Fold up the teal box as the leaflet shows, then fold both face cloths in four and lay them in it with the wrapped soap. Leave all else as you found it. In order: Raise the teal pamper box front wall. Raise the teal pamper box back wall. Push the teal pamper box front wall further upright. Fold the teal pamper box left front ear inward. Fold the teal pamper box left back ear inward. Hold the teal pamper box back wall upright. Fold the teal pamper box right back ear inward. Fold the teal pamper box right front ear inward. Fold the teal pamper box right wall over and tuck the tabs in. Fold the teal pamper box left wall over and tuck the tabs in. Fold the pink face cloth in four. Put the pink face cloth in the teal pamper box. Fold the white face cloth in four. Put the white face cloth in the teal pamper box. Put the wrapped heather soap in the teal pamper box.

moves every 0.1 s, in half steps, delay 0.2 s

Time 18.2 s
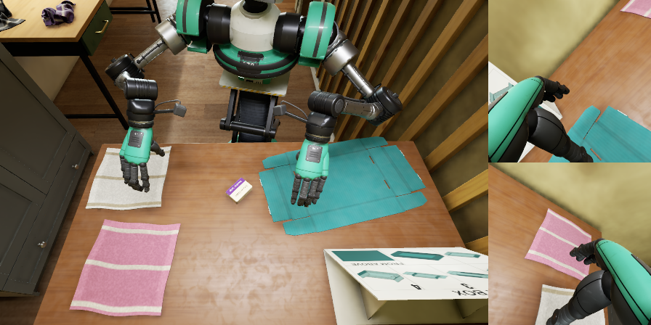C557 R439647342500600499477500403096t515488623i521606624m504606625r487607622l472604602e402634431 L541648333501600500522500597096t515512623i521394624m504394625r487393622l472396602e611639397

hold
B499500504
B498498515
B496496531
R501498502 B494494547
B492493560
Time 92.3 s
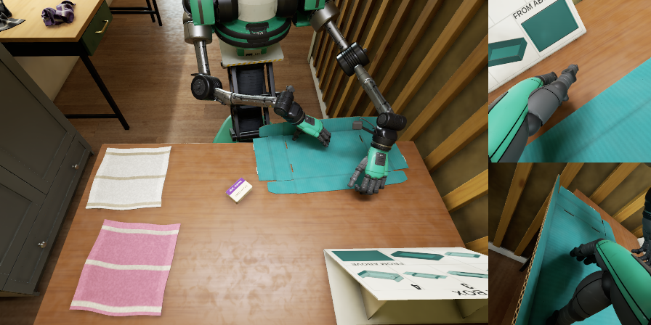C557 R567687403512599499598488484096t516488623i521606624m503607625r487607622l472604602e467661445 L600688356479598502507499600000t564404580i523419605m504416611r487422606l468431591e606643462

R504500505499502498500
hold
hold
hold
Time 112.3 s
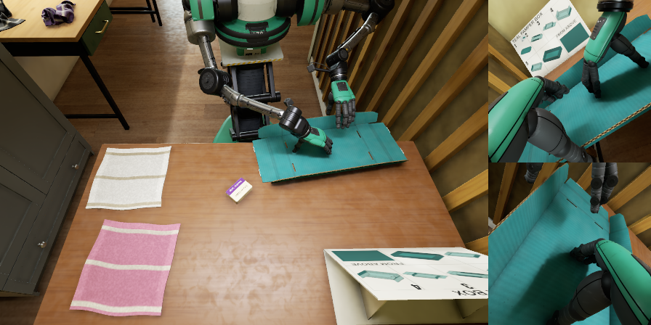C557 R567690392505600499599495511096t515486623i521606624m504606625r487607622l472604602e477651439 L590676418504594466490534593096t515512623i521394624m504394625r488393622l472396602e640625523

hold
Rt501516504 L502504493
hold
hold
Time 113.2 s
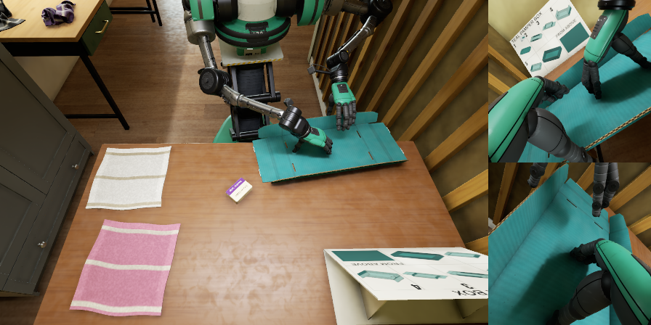C557 R567690392505600499599495511096t515486623i521606624m504606625r487607622l472604602e477651439 L591676416504594466490534593096t515512623i521394624m504394625r488393622l472396602e639628522

Rm500495502 L508500472
L507500468503498501500
Rt501516504 L506498465504498501500t500497501
L507500464506500500500t500496501
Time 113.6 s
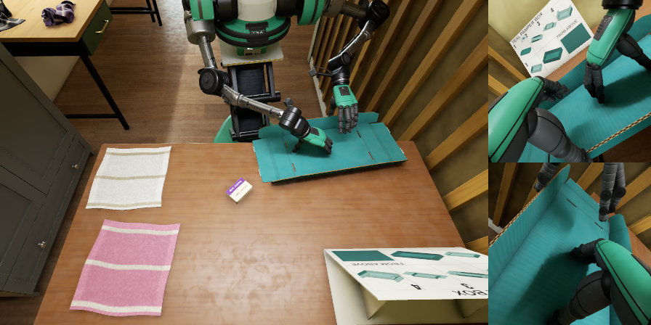C557 R567690392505600499599495511096t515487623i521606624m504606625r487607622l472604602e477651439 L592676412504594465490535593096t515515622i521394624m504394625r488393622l472396602e638633521

Rt502516504 L507504464t500495502
L508506466504500501500
L506508467504500501500t500494502
Rm501495502 L505510471504500501500t500492503
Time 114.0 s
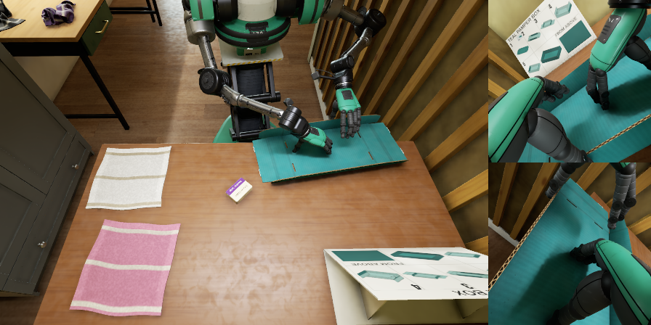C557 R567690392505600499599495511096t515487623i521606624m504606625r487607622l472604602e477651439 L593676406503595468490532594096t515516622i521394624m504394625r488393622l472396602e636639516

L506512473t500490503
L505512477503500501500
L506512479t501488504
Lt501488504
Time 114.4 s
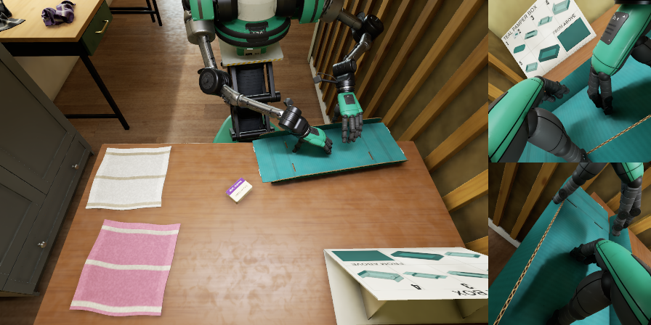C557 R567690392505600499599495511096t515487623i521606624m504606626r487607622l472604602e477651439 L593677402503596471490529595096t515517621i521394624m504394625r488393622l472396602e635643512

L505508488500500500500t501488504
Rm500496502 Lt501488504
hold
Rm500496501 Lt501487504
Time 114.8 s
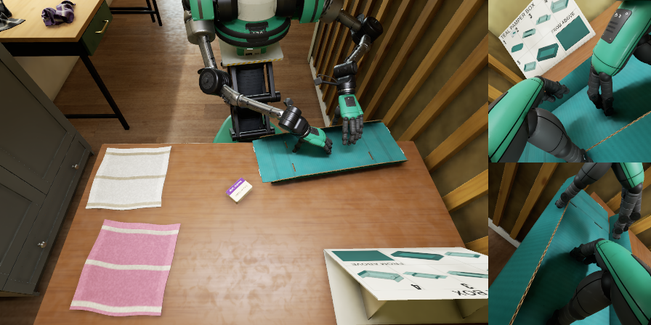C557 R567690392505600499599495511096t515487623i521606624m504606626r487607622l472604602e477651439 L593677401503596472490528595096t515515622i521394624m504394625r488393622l472396602e634644511

hold
hold
Rt502515504 Lt501488503
hold
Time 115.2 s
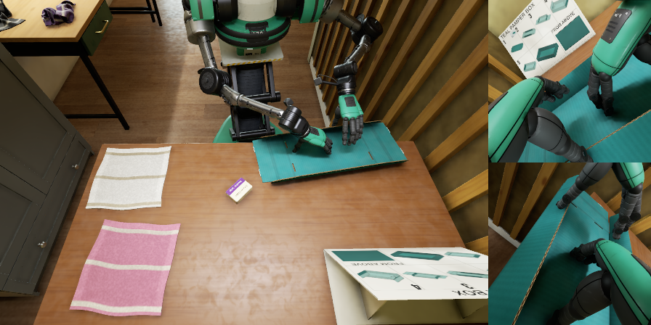C557 R567690392505600499599495511096t515487623i521606624m504606625r487607622l472604602e477651439 L593677401503596472490528595096t515513623i521394624m504394625r488393622l472396602e634644511

L503506489500500500500
Rt503515504 L504508486502500499500
L506512479
Rm501496502 L505514477
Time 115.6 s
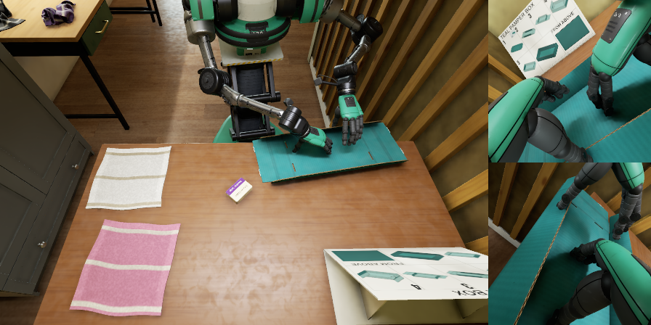C557 R567690392505600499599495511096t515487623i521606624m504606625r487607622l472604602e477651439 L593678401503596472490528596096t515512623i521394624m504394625r488393622l472396602e634644511

L505518477
L506518479
L504518480
Rm501496501 L505518484
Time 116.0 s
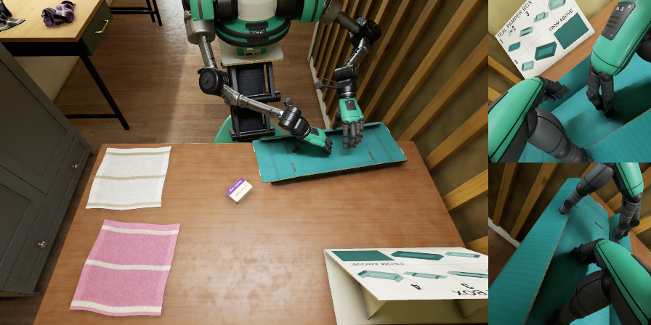C557 R567690392505600499599495511096t515487623i521606624m504606625r487607622l472604602e477651439 L594679399503596473490527596096t515513623i521394624m504394625r488393622l472396602e633646509

hold
Lt501485504
Lt500484504
hold
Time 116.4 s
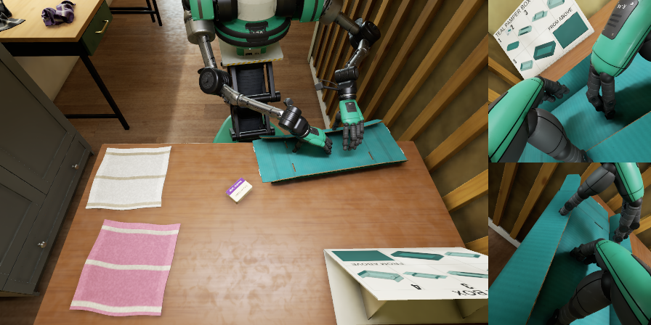C557 R567690392505600498599495511096t515487623i521606624m504606625r487607622l472604602e477651439 L594680398503597474490526596096t515515622i521394624m504394625r488393622l472396602e632647507

Lt500483505
Lt501482505
hold
Rt504514504 Lt501481505
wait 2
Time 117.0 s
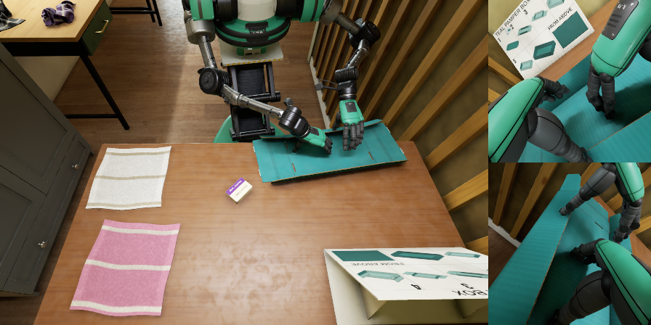C557 R567690392505600498599495511096t515487623i521606624m504606625r487607622l472604602e477651439 L594680398503597474490526596096t515514622i521394624m504394625r488393622l472396602e632647507

Lt500481505
hold
Lt501480505
hold
R495548497 Lt501480505
Lt501480505
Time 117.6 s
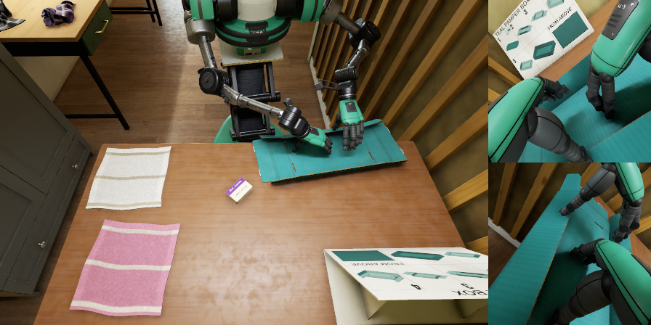C557 R567690392505600498599495511096t515487623i521606624m504606625r487607622l472604602e477651439 L594680398503597475490526596096t515514622i521394624m504394625r488393622l472396602e632647507

hold
Rt505513503m502496502 Lt501479505
hold
hold
hold
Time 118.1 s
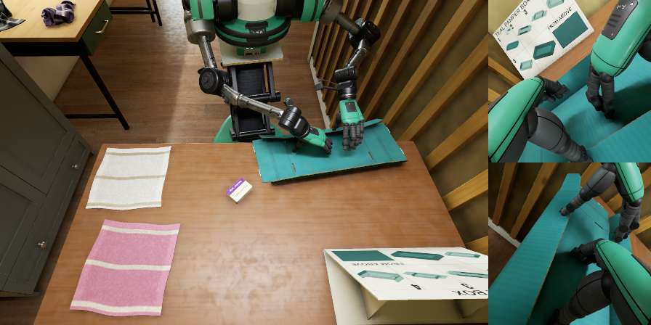C557 R567690392505600498599495511096t515487623i521606624m504606625r487607622l472604602e477651439 L594680398503597475490526596096t515513622i521394624m504394625r488393622l472396602e632647507

Lt501480504
Lt501481504
Rt504514504
Rt504515504
L503502497496500501500
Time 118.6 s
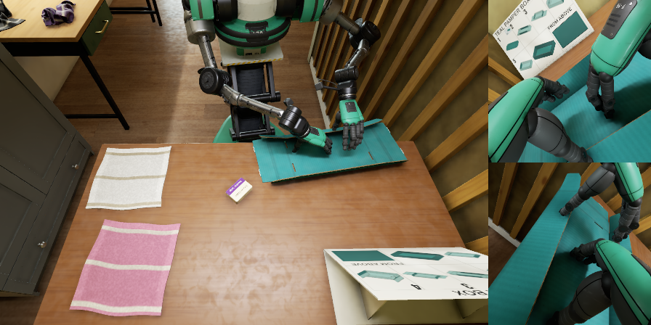C557 R567690392505600498599495511096t515487622i521606624m504606625r487607622l472604602e477651439 L594680398503597475490526596096t515513623i521394624m504394625r488393622l472396602e632647507

L503488510
L502482518494500502500
R494548500m500497501 L497484524492500501500t500487503
Rt503516504 L495490531492498501500t499494501
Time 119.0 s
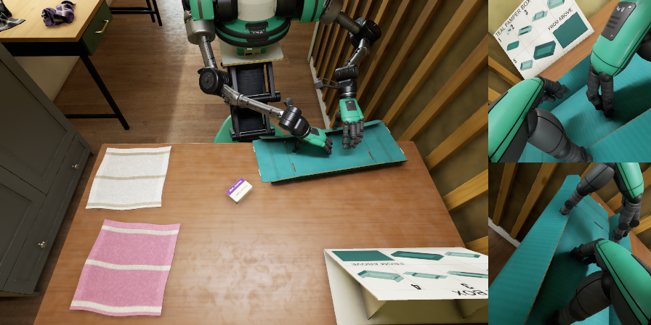C557 R567690392505600498599495511096t515487623i521606624m505606625r487607622l472604602e477651439 L594679399502597474490526596096t516507624i521394624m504394625r488393622l472396602e633645509

L498494539491498499500t500498501
L503504543494500500500t500502500
L510514545496500499500t500506499
L527518538t500507498
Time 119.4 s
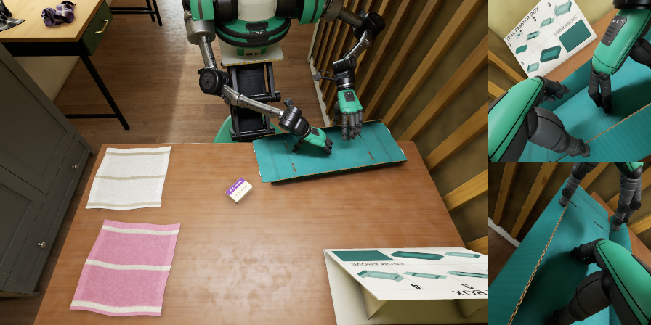C557 R567690392505600499599495511096t515487623i521606624m504606625r487607622l472604602e477651439 L593675406503595469489531594089t515498626i521394624m504394625r488393622l472396602e636640515

L543516528t500508498
L558512517t500508498
Rt503515504 L566510510t500506498e504370501
Rm500497502 L571508507e497392503
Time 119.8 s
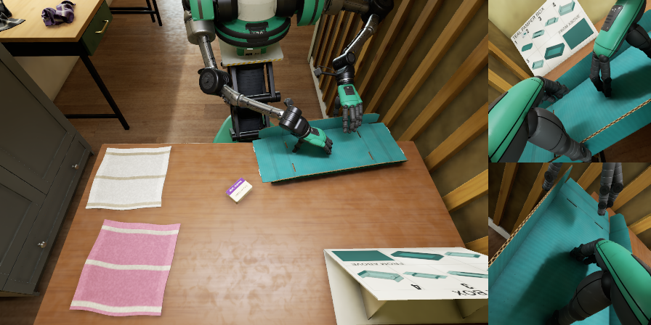C557 R567690392505600499599495511096t515487623i521606624m504606625r487607622l472604602e477651439 L596677414503594467489534594095t515504625i521394624m504394625r488393622l472396602e640623523

L571508505e492426507
L567508506
L564508503
L558506503
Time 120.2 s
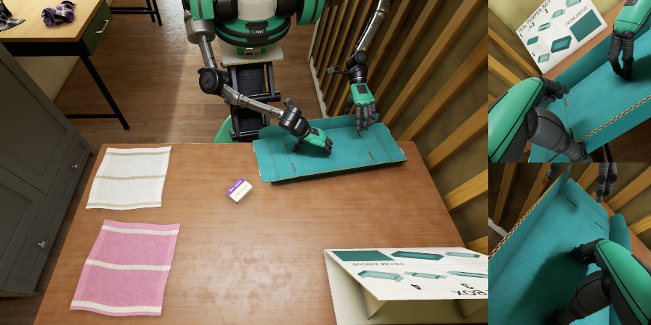C557 R567690392505600499599495511096t515487623i521606624m504606625r487607622l472604602e477650439 L611678418503594467490534594096t515512623i521394624m504394625r488393622l472396602e640601524

L553508502
L548508499
L542508493
Rt503515504 L537510490
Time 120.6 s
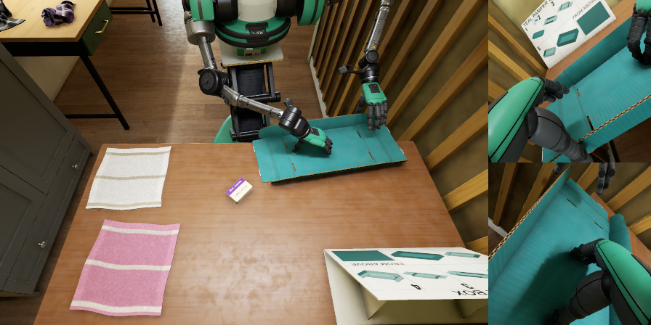C557 R567690392505600499599495511096t515487623i521606624m504606625r487607622l472604602e477651438 L622678420503594467490533594096t515512623i521394624m504394625r488393622l472396602e639596526

L534510489
Rm500498501 L522508491
Rt502516504 L512506492
hold
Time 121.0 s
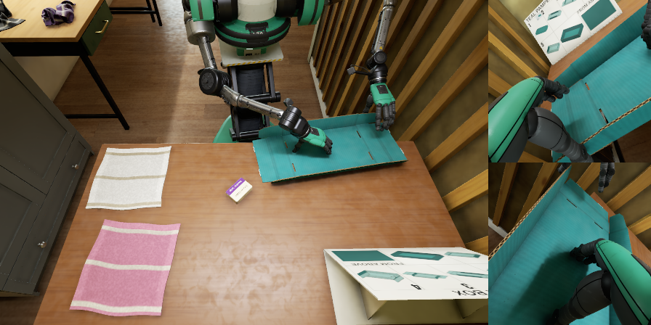C557 R567690392505600499599495511096t515487623i521606624m504606625r487607622l472604602e477651438 L630679419503594467490533594096t515512623i521394624m504394625r488393622l472396602e639596527

hold
L505504488
L505502482500502500500
L507502477498502501500t499500500
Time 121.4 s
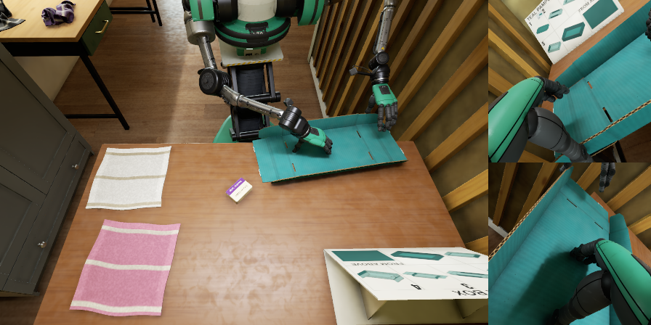C557 R567690392505600499599495511096t515487623i521606624m504606625r487607622l472604602e477651438 L631680419503594467490533594096t515512623i521394624m504394625r488393622l472396602e639596526

L507500475
L506500473
L504500472
Rt503516504 L502500468t500499500
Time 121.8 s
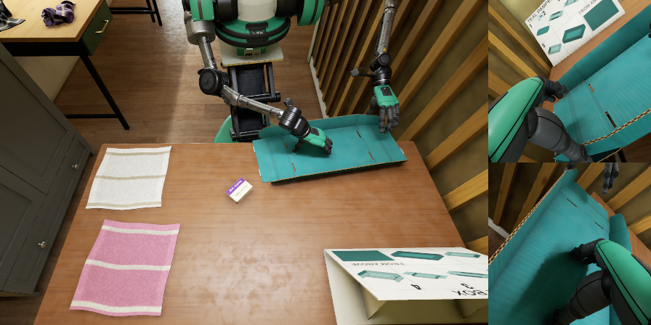C557 R567690392505600499599495511096t515487623i521606624m504606625r487607622l472604602e477651438 L632679416503594466491534593096t515513622i521394624m504394625r488393622l472396602e639598525

L500500466t500500499
L495500466t500500499
L491498465t500501499
L487498464
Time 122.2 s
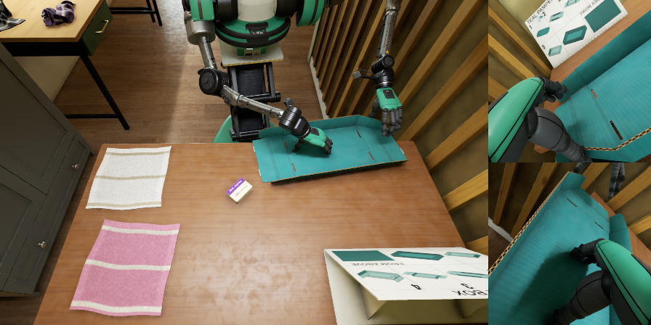C557 R567690392505600499599495511096t515487623i521606624m504606625r487607622l472604602e477651438 L632678411503594466490534593096t514514622i521394624m504394625r488393622l472396602e640599521

L480500464t501501500e500502468
L475502468e499496471
L470500472e499500469
L467502477e499502477
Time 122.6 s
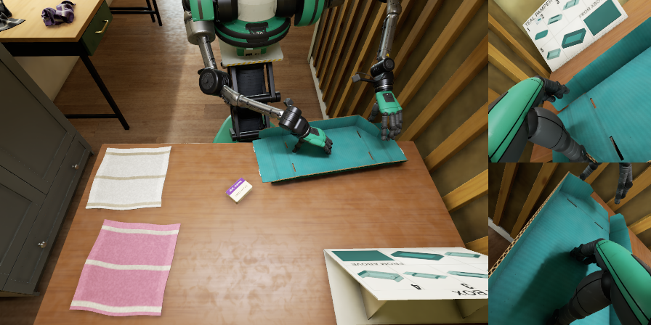C557 R567690392505600499599495511096t515487623i521606624m504606625r487607622l472604602e477651439 L629677405503594466490534594096t514517620i521394624m504394625r488393622l472396602e640600516

L467500481
R494546500 L467506489
L467504494
L470506499
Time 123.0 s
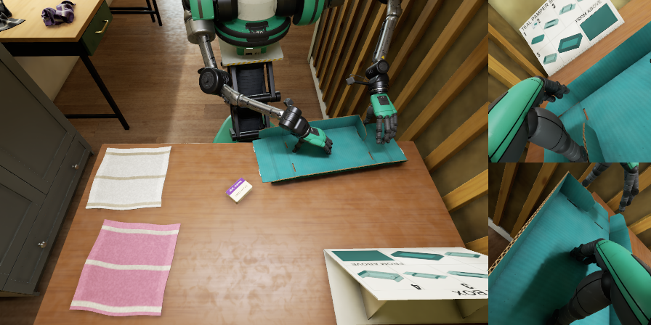C557 R567690392505600499599495511096t515487623i521606624m504606625r487607622l472604602e477651439 L622676401503594466491534593096t514517620i521394624m504394625r488393622l472396602e640600511

L472506503
L476508503t502500500
L478508505
L485508505
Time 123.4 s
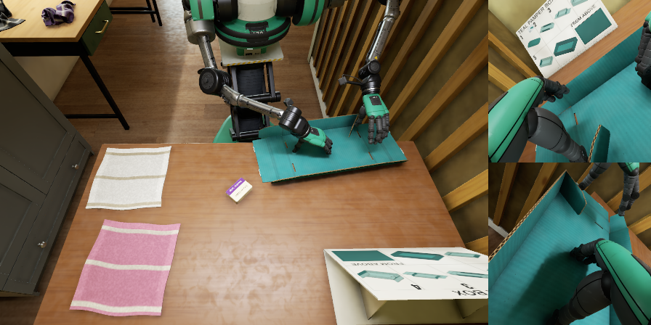C557 R566690392505600499599495511096t515487623i521606624m504607625r487607622l472604602e477651439 L615677401503594466491534593096t514517620i521394624m504394625r488393622l472396602e640600510

L485508507
L488508508
L490508507
L494506502
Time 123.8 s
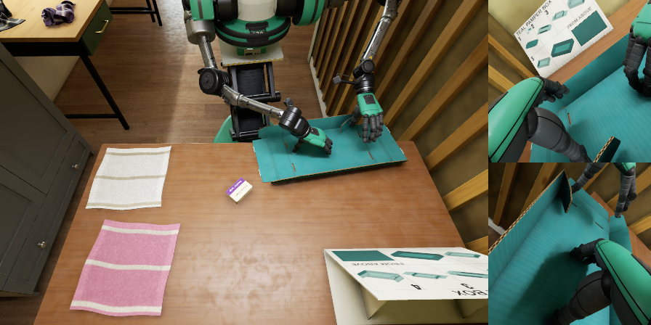C557 R566690392505600499599495511096t515487623i521606624m504607625r487607622l472604602e477651439 L612677403503594466491535593096t515516620i521394624m504394625r488393622l472396602e640601510

Lt501501500
hold
L503504495
Rm500497502
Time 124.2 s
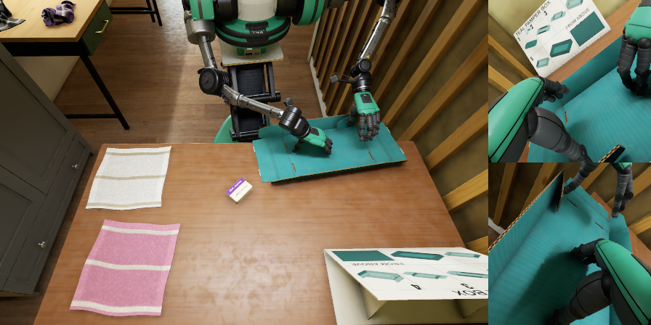C557 R566690392505600499599495511096t515487623i521606624m504607625r487607622l472604602e477651439 L609678405503594466491535593096t515516621i521394624m504394625r488393622l472396602e640602511

hold
Lt501500500
Rm500497501 Le501506502
Lt500500499e506520511
Le507532515
Le505530515
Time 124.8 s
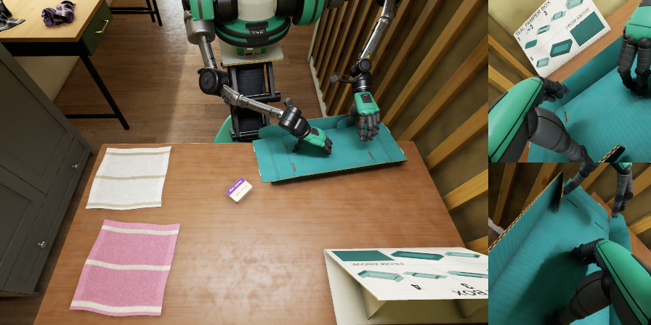C557 R566690392505600499599495511096t515487623i521606624m504607625r487607622l472604602e477651439 L610678405503594466490534593096t516516621i521394624m504394625r488393622l472396602e640602512

Re494520508 Le502528512
Lt499501500e500524513
Le499518511
hold
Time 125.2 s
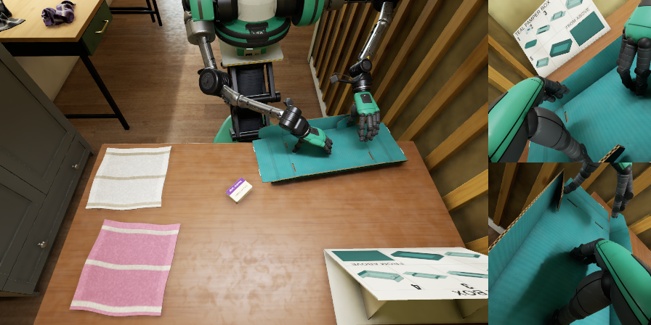C557 R566690392505600499599495511096t515487623i521606624m504607625r487607622l472604602e477651438 L609678405503594466491534593096t515516620i521394624m504394625r488393622l472396602e641608514

hold
Rm500496502 L503504495
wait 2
L513502488502500499500
L525500479
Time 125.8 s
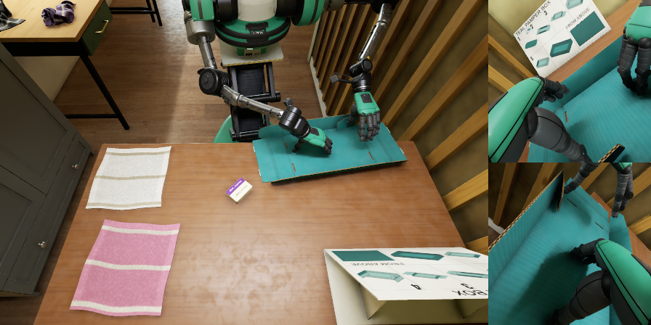C557 R566690392505600499599495511096t515487623i521606624m504607625r487607622l472604602e477651439 L610678405503594466490534593096t515516621i521394624m504394625r488393622l472396602e641611515

L536500474
L543500478
Rm501496501 L554500485t500498501
L563500493t501497502
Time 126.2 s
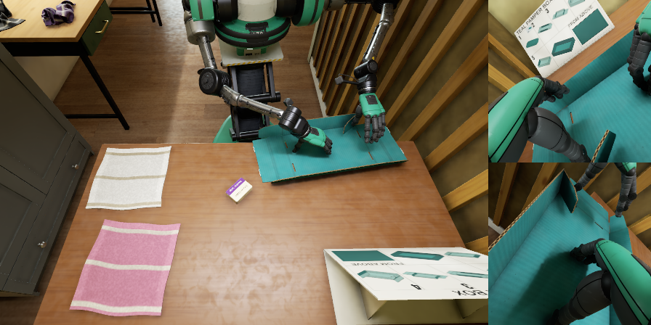C557 R566690392505600499599495511096t515487623i521606624m504607625r487607622l472604602e477651439 L614677402503594466491534594096t515516620i521394624m504394625r488393622l472396602e641610514

L561498501t501497502
L556494505
L539478492t500499501
L525464473
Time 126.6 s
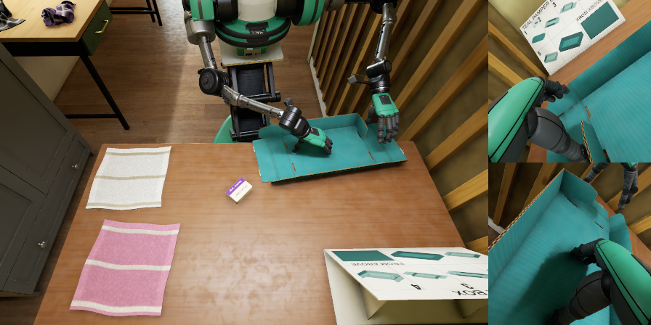C557 R567690392505600499599495511096t515487623i521606624m504607625r487607622l472604602e477651438 L626676402503594466491534594096t515513622i521394624m504394625r488393622l472396602e641611518

L514456464
L512462465
L512470471
L511476475
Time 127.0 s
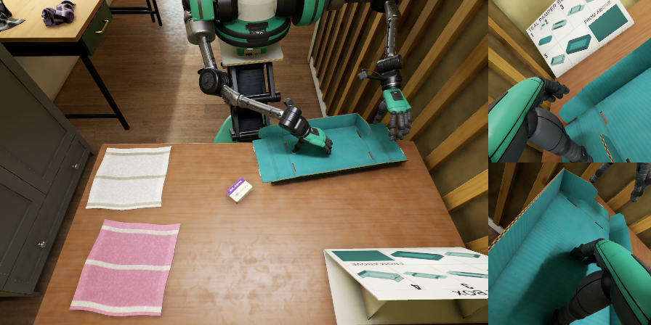C557 R566690392505600499599496511096t515487623i521606624m504607625r487607622l472604602e477651439 L631668399503594466490534594096t515512623i521394624m504394625r488393622l472396602e641610518

L507486483
hold
Rm500495502
hold
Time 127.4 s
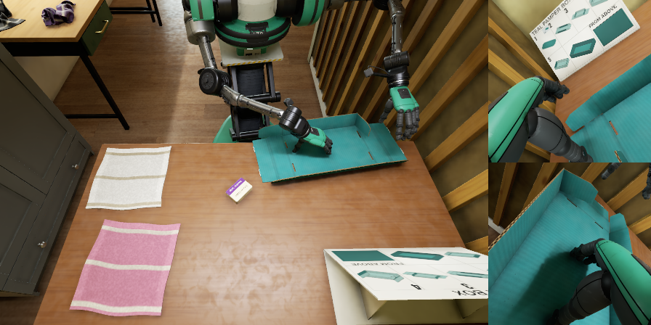C557 R566690392505600499599496511096t515487623i521606624m504607625r487607622l472604602e477651438 L632663395503594466490534594096t515512623i521394624m504394625r488393622l472396602e641607515

hold
hold
hold
L503508495
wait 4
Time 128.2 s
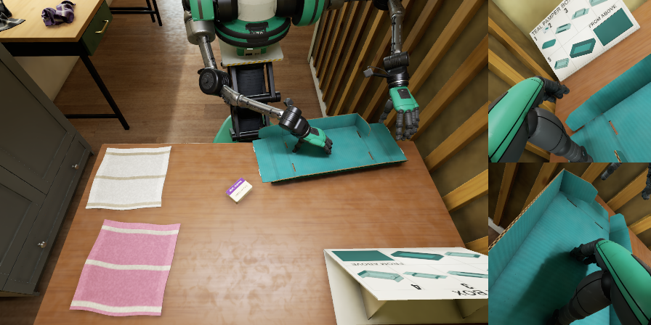C557 R566690392505600499599495511096t515487623i521606624m504607625r487607622l472604602e477651439 L632664395503594466490534593096t515512623i521394624m504394625r488393622l472396602e641607515

L505504494
L511502496502498499500
L519500500501496497500
L529500505501492497500e500506515
L536500507499492498500e502508518
L541498510499490498500e502512520
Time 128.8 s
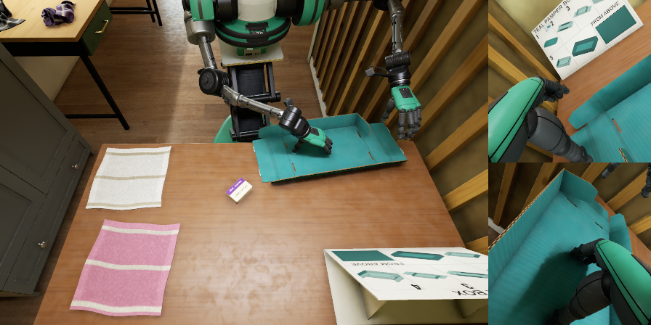C557 R566690392505600499599495511096t515487623i521606624m504607625r487607622l472604602e477651439 L634663396505594466489534593096t515512623i521394624m504394625r488393622l472396602e641607516

L542502512499490498500e501518523
L542502512501488497500e501524523
L539504511502488499500e500528521
L530508507501490502500e499532517
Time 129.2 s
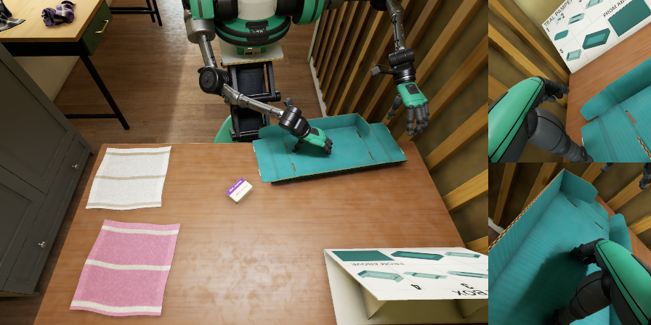C557 R566690392505600499599495511096t515487623i521606624m504607625r487607622l472604602e477650439 L641662399508594466484535592096t515512623i521394624m504394625r488393622l472396602e641610520

L520512502501492502500e499516511
L510514497501494504500e500500500
L496514489501498504500e503478491
Re497512511 L484516482501500504500e494576494
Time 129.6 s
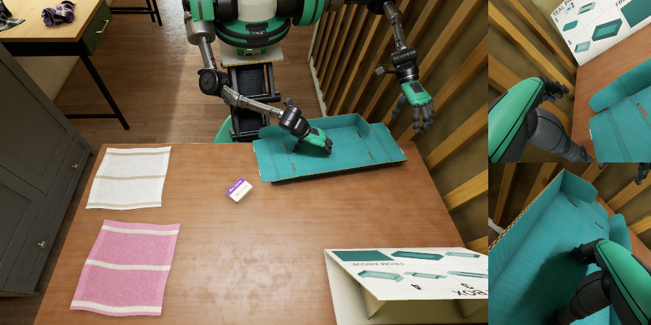C557 R566690392505600499599495511096t515487623i521606624m504607625r487607622l472604602e477651438 L647663402510594467477535591096t515512623i521394624m504394625r488393622l472396602e641615523

L473512473501504504500e491602490
L447512458500508506500e488616475
L414508435500516506500e487600447
L398498423499520504500e488576435
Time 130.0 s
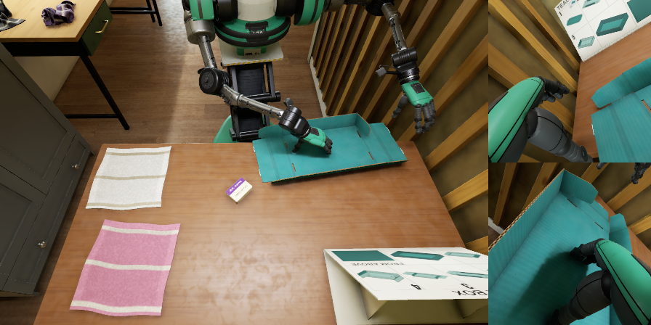C557 R567690392505600499599495511096t515487623i521606624m504606625r487607622l472604602e477651439 L649665403510594468473534590096t515512623i521394624m504394625r488393622l472396602e641617524

Rt503517504 L402494428501522502500e488556435
L429486447499516498500e491526451
L456492466499510498500e494512468
L461490468497510499500e495508470
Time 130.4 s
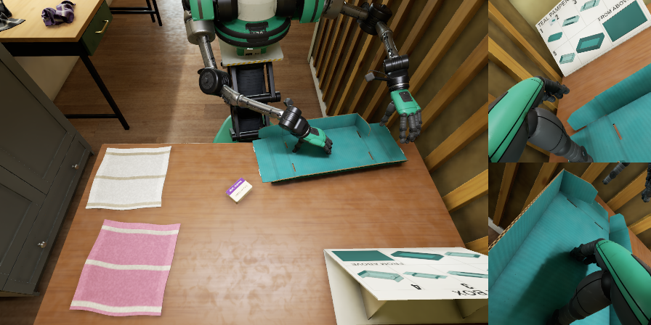C557 R566690392505600499599495511096t515487623i521606624m504607625r487607622l472604602e477651439 L632664392504594467482533593096t515512623i521394624m504394625r488393622l472396602e639632515

L468494472499508498500e497506476
L476494478499506498500e496502482
L485498486e498502488
L495500491500502500500
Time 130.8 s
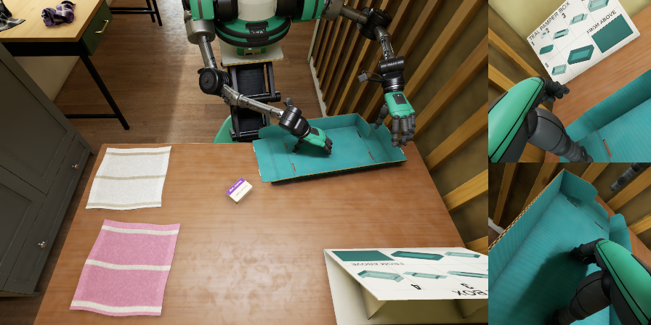C557 R566690392505600499599495511096t515487623i521606624m504607625r487607622l472604602e477651439 L624662387504594466489534593096t515512623i521394624m504394625r488393622l472396602e637634509

Rm500494501
hold
hold
Rt503517504
